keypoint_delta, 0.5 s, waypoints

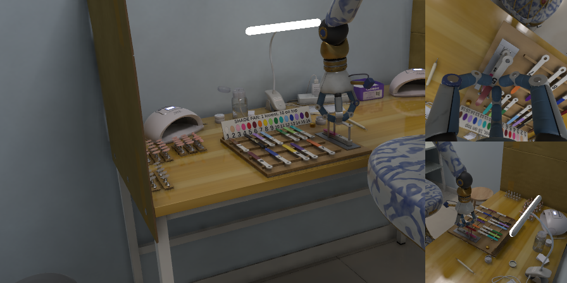R 315 405 1245, 7 100 3, -93 8 -36, 13, tips 0 -16 133, 11 7 133, -11 7 132. Base. Camera 477, -2 33 94, 100 8 0

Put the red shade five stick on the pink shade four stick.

R500505500488501496511499505t500503498i499498499m500498499 B500500500
